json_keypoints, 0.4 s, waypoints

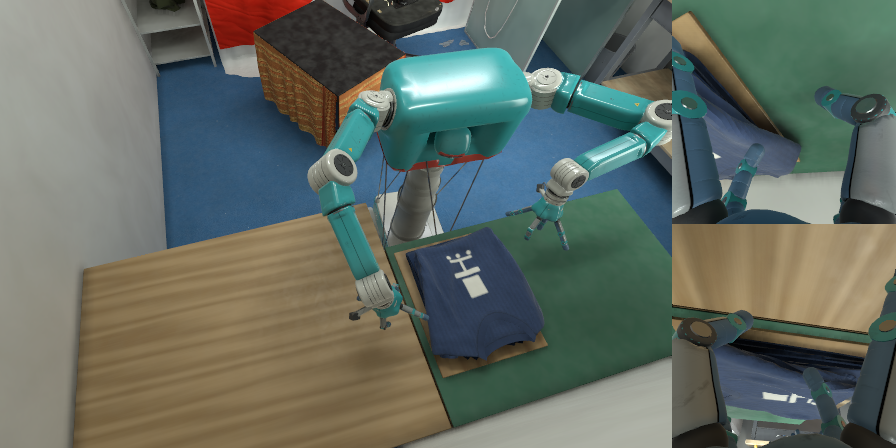R 582 -320 114, -2 33 -94, -85 49 19, 64, tips 0 -42 123, 96 0 109, 0 35 123, -94 0 110. L 429 171 112, 29 -16 -94, -44 85 -28, 64, tips 0 42 123, 93 0 112, 0 -35 123, -97 0 108. Base. Camera 871 -534 1132, -49 9 -86, 19 98 0
{"right": {"points": [584.4, -360.3, 227.5, 618.0, -341.1, 106.4, 546.6, -299.7, 122.3], "thumb": [0.0, -42.3, 123.3], "index": [96.2, 0.0, 108.6], "middle": [0.0, 35.0, 123.2], "ring": [-94.3, 0.0, 110.3]}, "left": {"points": [394.3, 190.1, 225.0, 410.7, 206.5, 99.9, 447.7, 134.7, 123.7], "thumb": [0.0, 42.3, 123.4], "index": [92.7, 0.0, 111.6], "middle": [0.0, -35.3, 123.3], "ring": [-96.6, 0.0, 108.2]}, "base": [0.0, 0.0, 0.000]}

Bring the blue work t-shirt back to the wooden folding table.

{"right": {"points": [560.2, -335.7, 246.7, 591.7, -318.2, 126.7, 526.3, -289.5, 135.2], "thumb": [0.0, -34.8, 122.8], "index": [96.5, 0.0, 108.4], "middle": [0.0, 27.9, 121.7], "ring": [-95.9, 0.0, 108.7]}, "left": {"points": [396.3, 167.7, 244.5, 401.7, 179.7, 120.0, 446.1, 126.6, 137.2], "thumb": [0.0, 33.4, 122.9], "index": [95.9, 0.0, 108.9], "middle": [0.0, -28.6, 122.6], "ring": [-95.6, 0.0, 108.2]}, "base": [-0.1, 0.0, 0.000]}
